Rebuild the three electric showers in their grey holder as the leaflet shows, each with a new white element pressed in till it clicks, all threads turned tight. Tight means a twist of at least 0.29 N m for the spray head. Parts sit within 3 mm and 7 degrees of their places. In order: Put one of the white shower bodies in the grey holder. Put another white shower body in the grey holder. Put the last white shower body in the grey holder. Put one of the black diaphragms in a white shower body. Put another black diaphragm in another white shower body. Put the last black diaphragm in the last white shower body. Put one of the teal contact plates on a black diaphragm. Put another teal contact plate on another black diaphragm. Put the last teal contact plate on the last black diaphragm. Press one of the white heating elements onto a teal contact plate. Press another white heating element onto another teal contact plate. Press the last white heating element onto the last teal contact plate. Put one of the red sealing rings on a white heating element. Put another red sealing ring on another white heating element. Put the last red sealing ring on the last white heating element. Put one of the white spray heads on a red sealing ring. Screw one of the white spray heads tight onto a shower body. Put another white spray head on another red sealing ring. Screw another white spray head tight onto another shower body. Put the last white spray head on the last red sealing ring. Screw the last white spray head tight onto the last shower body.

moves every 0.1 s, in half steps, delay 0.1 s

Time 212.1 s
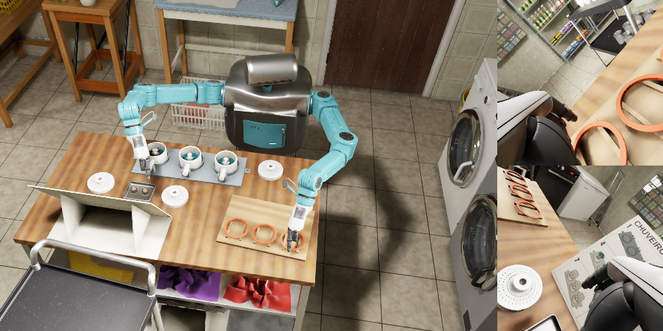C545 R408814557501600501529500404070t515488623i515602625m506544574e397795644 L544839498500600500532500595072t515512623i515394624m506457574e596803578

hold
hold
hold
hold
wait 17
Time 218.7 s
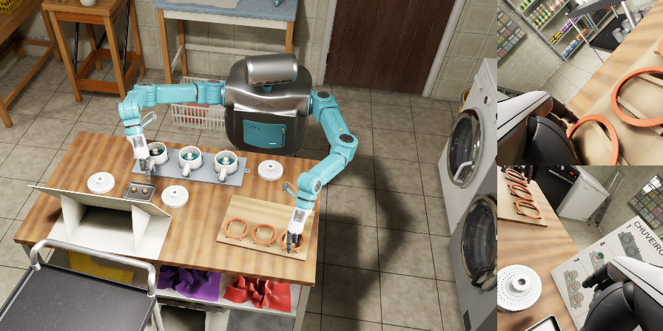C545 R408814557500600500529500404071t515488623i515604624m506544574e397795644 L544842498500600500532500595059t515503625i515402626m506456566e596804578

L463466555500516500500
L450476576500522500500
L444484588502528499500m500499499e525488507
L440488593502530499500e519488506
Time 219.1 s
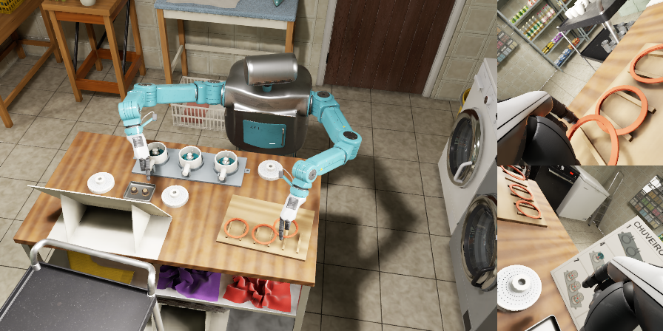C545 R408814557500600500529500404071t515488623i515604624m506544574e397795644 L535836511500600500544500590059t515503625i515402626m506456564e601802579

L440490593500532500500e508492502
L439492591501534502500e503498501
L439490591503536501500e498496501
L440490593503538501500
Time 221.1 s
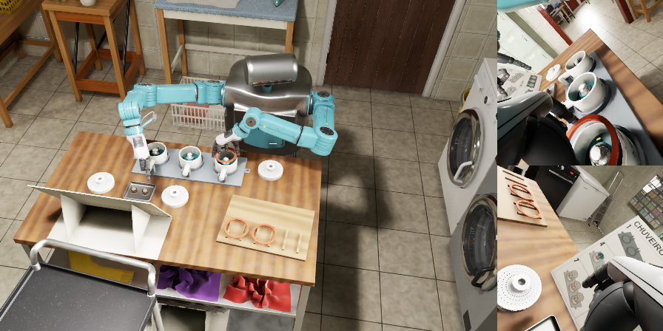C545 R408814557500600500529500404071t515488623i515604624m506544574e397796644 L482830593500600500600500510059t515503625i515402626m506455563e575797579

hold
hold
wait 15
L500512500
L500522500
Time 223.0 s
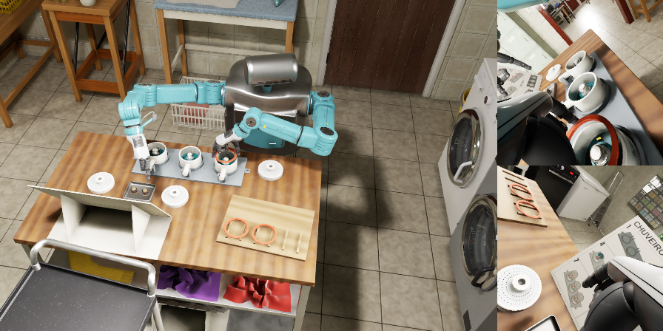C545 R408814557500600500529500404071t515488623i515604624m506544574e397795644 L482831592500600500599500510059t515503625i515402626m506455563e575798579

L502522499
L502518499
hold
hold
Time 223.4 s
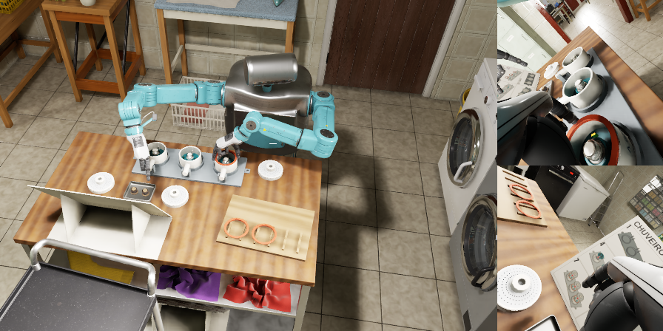C545 R408814557500600500529500404071t515488623i515604624m506544574e397795644 L482834592500600500599500510059t515503625i515402626m506455563e576800578

hold
hold
hold
hold
hold
Lt500486502i501512502
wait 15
L498500501t501493501i500506501
L498498501t500501500i500501500
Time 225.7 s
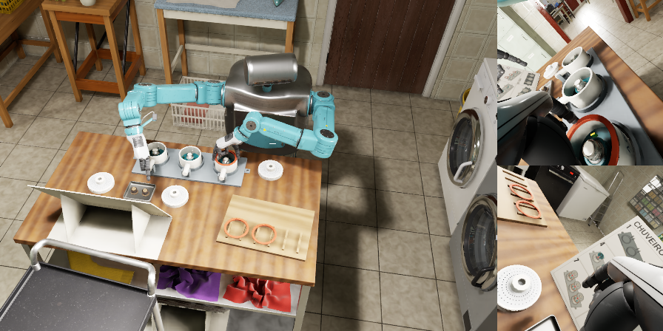C545 R408814557500600500529500404071t515488623i515604624m506544574e397796644 L482834592500600500599500510060t515504625i515402626m506455563e576800578

Li500499500
Lt500501500i500498500
Lt500501500i500498500
Lt500502500i500498500
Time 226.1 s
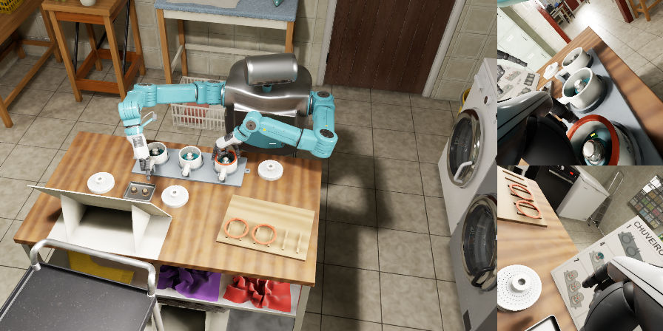C545 R408814557500600500529500404071t515488623i515604624m506544574e397796644 L482834592500600500599500510063t515506625i515400625m506455563e575800578

Lt500506499i500496499m500501504
R502500499 L502496499m500500506
R518500490500502500500 L503482498500498500500i500496499m500500507
R537502479498504501500 L509468492m500500506e509478503
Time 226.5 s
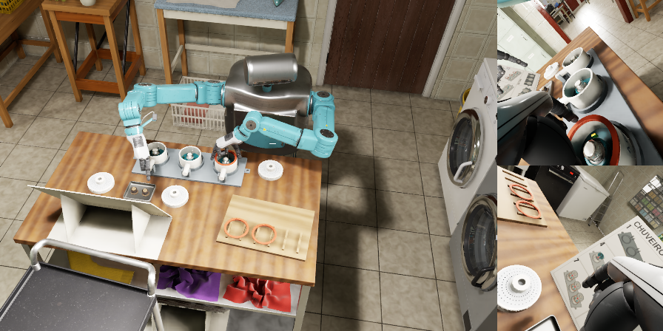C545 R408814557500600500529500404071t515488623i515604624m506544574e397795644 L482834592500600500599500510070t515511623i515396624m506456567e575800578

R558504467498506501500 L528466478502494499500m500500505e530478501
R576504459500508500500 L550472463500488500500m500501504
R588506451500510500500 L570478449500482500500
R594506449500512500500e534480447 L581480441500478500500m500500501
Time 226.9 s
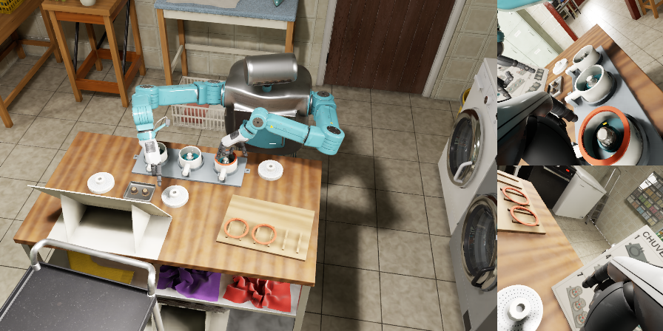C545 R424815548500600500523500403071t515488623i515604624m506544574e402793636 L492826585500600500598500519070t515512623i515396624m506457574e585796578

R594506449500512500500e540480445 L588482437500476500500
R596504448500514500500e548476443 L588484437500474500500
R596504448500514500500 L588484437502472499500
R594504449497514499500 L586486435502470499500
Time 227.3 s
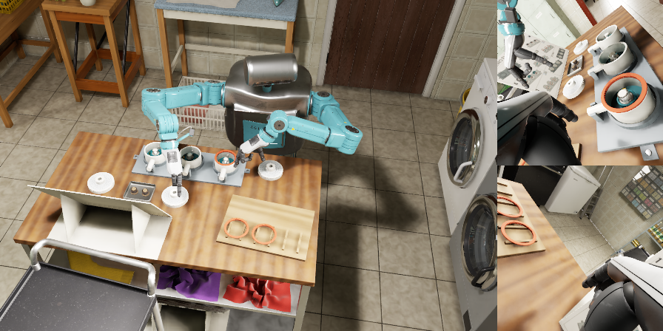C545 R442816539500600501514501401071t515488623i515604624m506544574e409790627 L508823574500600500594500534071t515512623i515396624m506456574e599796580

R594506449497516499500 L586486435500470500500
R594506449500516500500 L588486437499470498500e562498523
R596506448500514500500 L588486437499470498500e560492527
R596508448498514501500 L588486437499470498500
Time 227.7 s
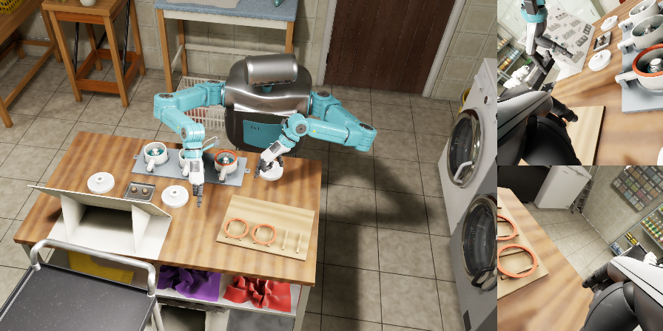C545 R462817528500600501503501400071t515488623i515604624m506544574e423787615 L527820560500600500584500554071t515512623i515396624m506456574e613797584

R594514449498514501500 L586486435500470500500
R592524451499514498500e599504456 L586486435500470500500
R585540454499514498500e596512463 L586486435499472498500
R575554458498512501500e590526469 L586486438499476498500
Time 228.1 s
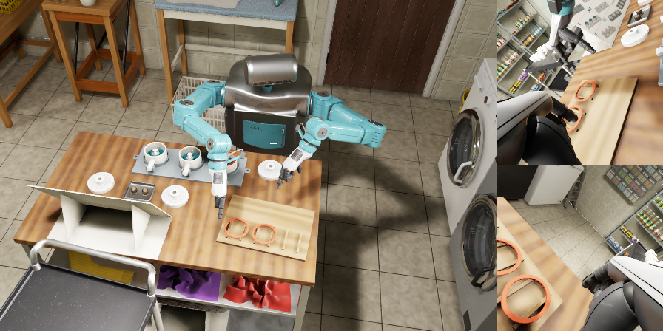C545 R484822516500600501492501400071t515488623i515604624m506544574e449787602 L547817545500600500568500573071t515512623i515396624m506456574e625797590

R556568468498510501500e564532477 L581488441500480500500
R538572478497508499500 L573488447500482500500
R518564487497506499500 L555492460499486498500
R508548494500504500500 L537494472499492498500
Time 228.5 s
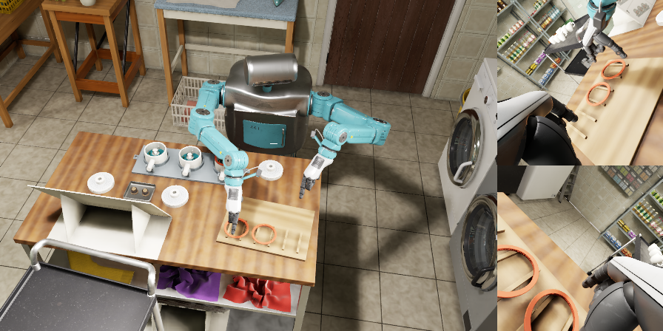C545 R493835512500600500486500401071t515488623i515604624m506544574e458792599 L562815535499600501559500581071t515512623i515396624m506456574e629797593

R503524501 L520496486
L507498495500498500500
hold
R499500498
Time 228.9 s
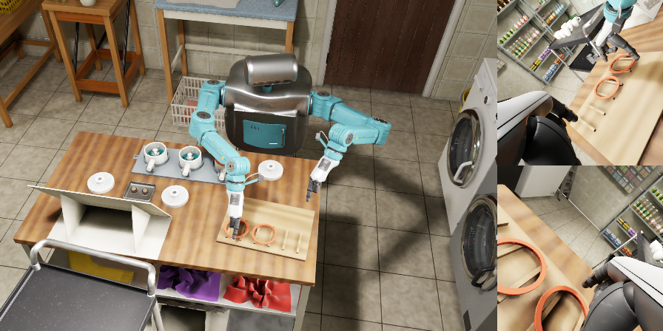C545 R494839511500600500484500401071t515488623i515604624m506544574e459796598 L565814532500600500557500582071t515512623i515396624m506456574e629797593

hold
L500500500
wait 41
R500502500
R499514498
R498526497
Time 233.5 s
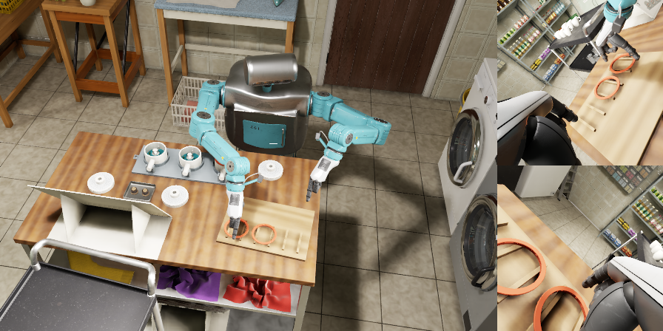C545 R494839511500600500485500401071t515488623i515604624m506544574e459796598 L565814532500600500557500582071t515512623i515396624m506456574e629797593

R499526496
R501520497
R500510500
hold
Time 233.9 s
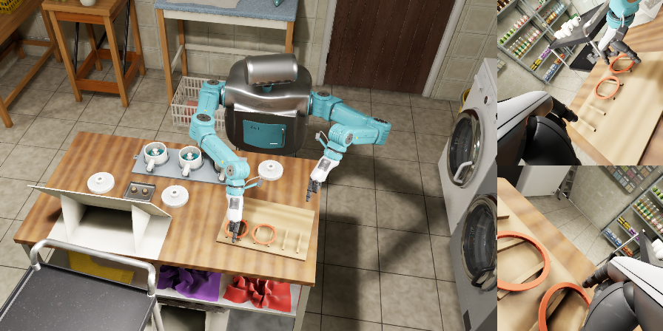C545 R493845510500600500484500401071t515488623i515604624m506544574e459798597 L565814532500600500557500582071t515512623i515396624m506456574e629797593

hold
Rt500509502i500496501
Rt500510502i500494501
Ri500495501
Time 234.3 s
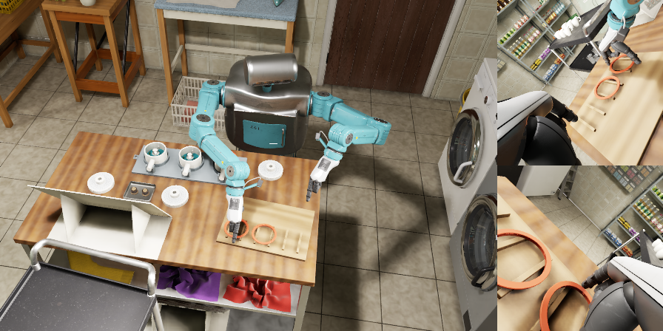C545 R493845511500600500485500401065t515491624i515600625m506544574e459798597 L565814532500600500557500582071t515512623i515396624m506456574e629797593

Rt500502501i500501500
Rt500507501i500499500m500500499
Rt500513502i500494501m500500497
Rt500516502i500489502
Rm500500497
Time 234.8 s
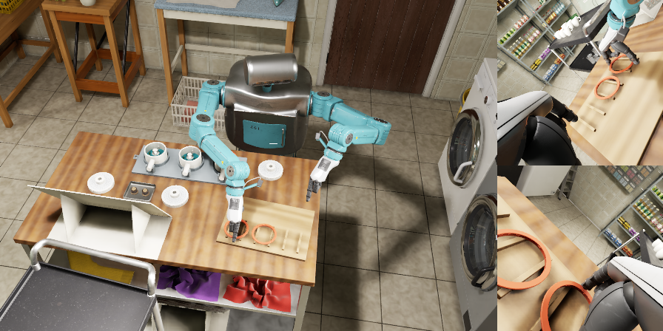C545 R493845511500600500485500401060t515495624i515598626m506544573e459798597 L565814532500600500557500582071t515512623i515396624m506456574e629797593

Rt501515502m500500497
Rm500500497
R500500500m500500497
R500488500
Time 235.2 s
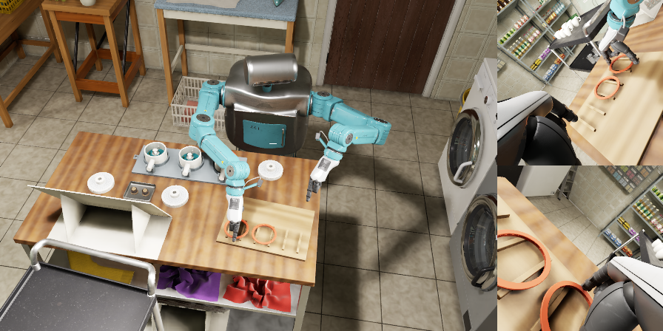C545 R493844510500600500485500401060t515495624i515597626m506544569e459798597 L565814532500600500557500582071t515512623i515396624m506456574e629797593

R498470504m500500497
R485452517
R470446533i500497500m500500497
R448450555t499503500m500500497e414454530
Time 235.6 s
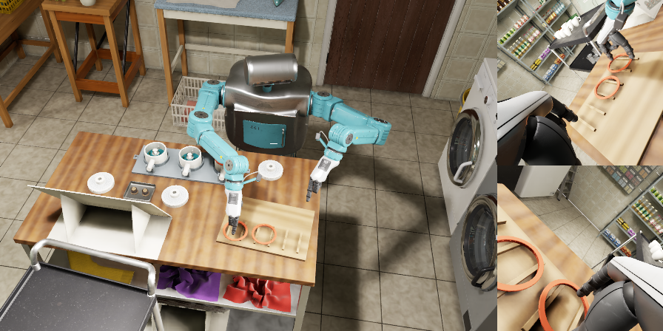C545 R490836514500600500484500401040t516509626i515584629m506544566e453793599 L565814532500600500557500582071t515512623i515396624m506456574e629797593

R439462569t499490498i500516497m500500509
R455480551t500491498i500515497
Rt500492498i500513497
Ri500505498
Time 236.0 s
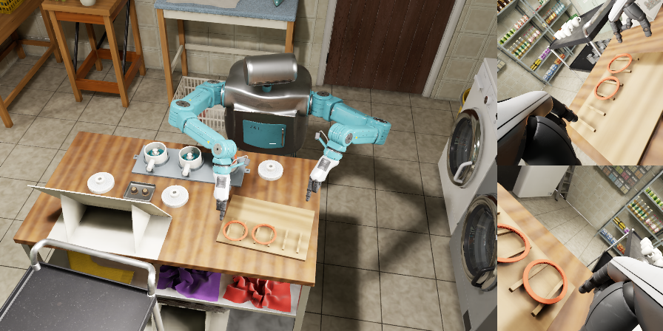C545 R481831524500600500484500401052t515501625i515594627m506543574e439788605 L565814532500600500557500582071t515512623i515396624m506456574e629797593

Rt500499500
Ri500504498
Rt500502500i500507498
Rt500507501i500501500m500500498
R500500500t500499500i500505498m500500499
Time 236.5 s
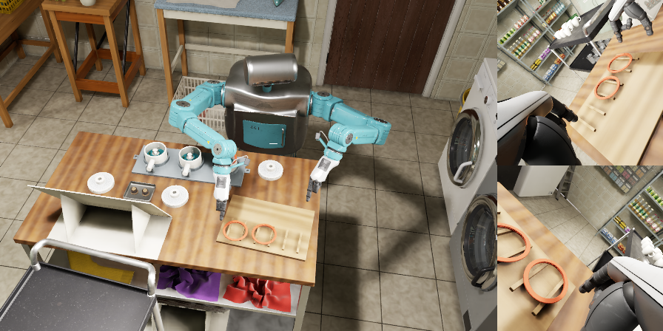C545 R482831524500600500485500401052t515501624i515594627m506544574e439788605 L565814532500600500557500582071t515512623i515396624m506456574e629797593

Rt500498500i500503499m500499500
Ri500503498m500500501
hold
Ri500504498
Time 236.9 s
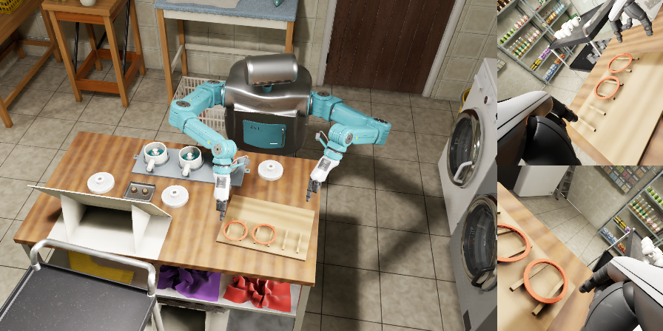C545 R482831524500600500484500401052t515501625i515593627m506544574e439788605 L565814532500600500557500582071t515512623i515396624m506456574e629797593

Ri500504498
Rt500503500i500505499
Rt500508500i499500500m500500498
Rt500514500i500494501m500500497
Rt500497500i500506498m500500499
Ri500504498m500500502
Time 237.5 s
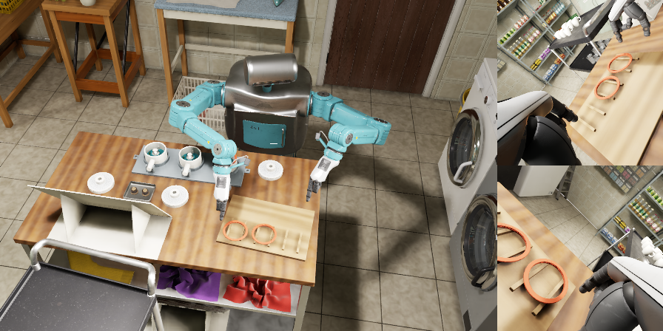C545 R482831524500600500485500401042t515510625i515591627m506544572e439788605 L565814532500600500557500582071t515512623i515396624m506456574e629797593

Ri500505498
Ri500498499
Rt500501500i500499500
Rt500507500i500494501m500500498
Rt500499500i500498500m500500499
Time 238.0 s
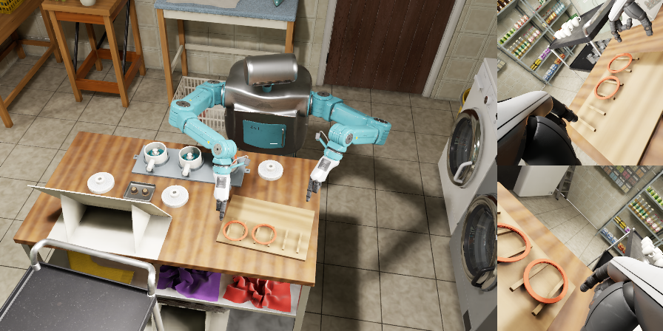C545 R482831524500600500485500401051t515503625i515595626m506544574e439788605 L565814532500600500557500582071t515512623i515396624m506456574e629797593

Rt500503500i500495500
Rt500496500i500501500m500500501
Ri500502500
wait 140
R509504489t500494500i500505500
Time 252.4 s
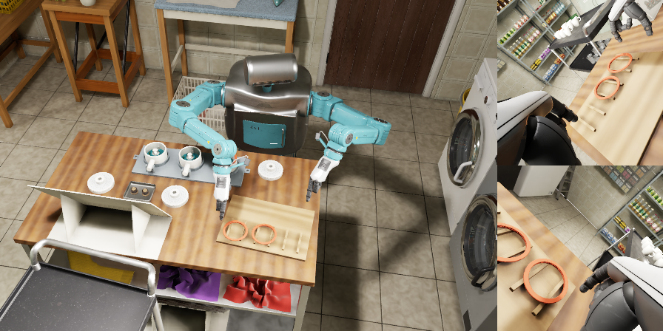C545 R482831524500600500484500401052t515501625i515594626m506544574e439788605 L565814532500600500557500582071t515512623i515396624m506456574e629797593

R517510476t500488499i500510499
R529516461t500488498i500511498
R533518450
R537522448
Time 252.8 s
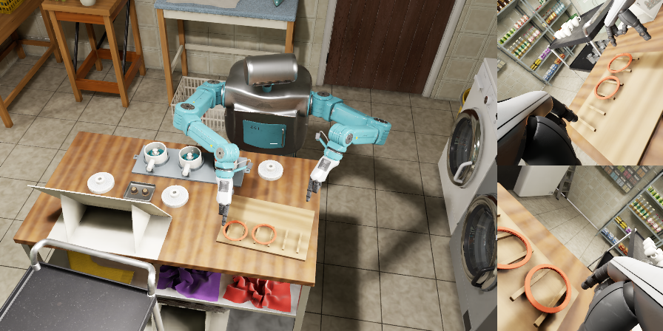C545 R485832519500600500484500401067t515491624i515603625m506544574e445790602 L565814532500600500557500582071t515512623i515396624m506456574e629797593

R533526453
R523526467
R515524480
R506514491
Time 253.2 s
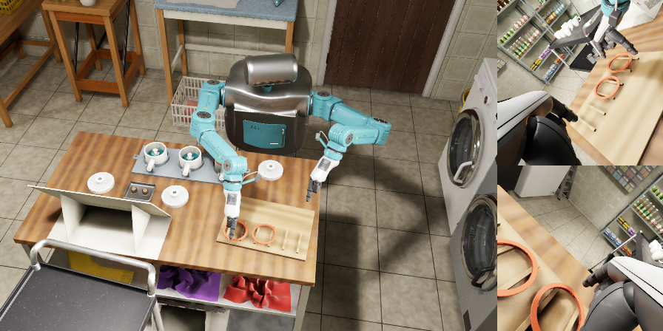C545 R492838509500600501484501401071t515488623i515606624m506544574e462797597 L565814532500600500557500582071t515512623i515396624m506456574e629797593

hold
hold
hold
hold
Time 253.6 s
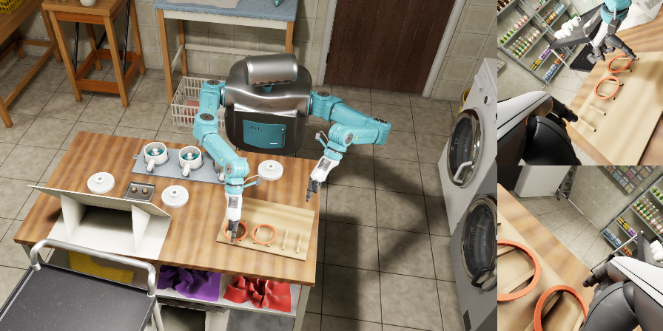C545 R492839508500600500485500401071t515488623i515606624m506544574e462797597 L565814532500600500557500582071t515512623i515396624m506456574e629797593

hold
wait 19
R499514496
R500526493
R501528494
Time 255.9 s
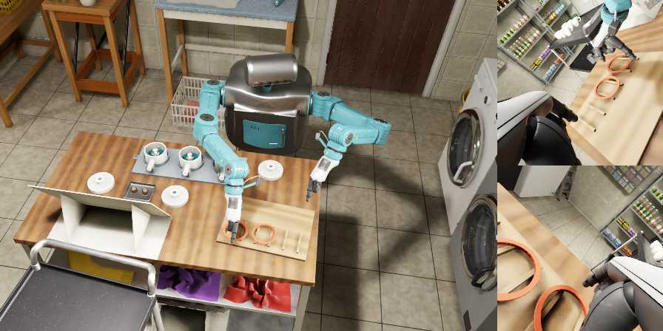C545 R492842508500600500485500401071t515488623i515606624m506544574e463799597 L565814532500600500557500582071t515512623i515396624m506456574e629797593

R502520499
R500510500
hold
R500502500
